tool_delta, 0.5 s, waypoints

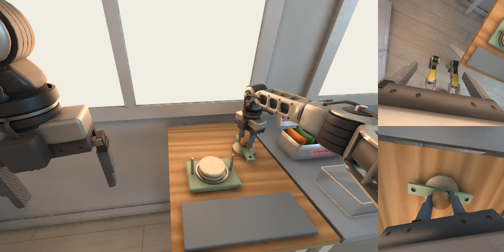R 231 405 543, 1 100 0, 46 0 -89, 39. L -184 210 168, 0 100 0, 95 0 30, 110. Base. Camera 1232, 0 52 86, 100 0 0

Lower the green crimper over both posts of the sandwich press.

R468508430500499544491 L500500500 B500500500
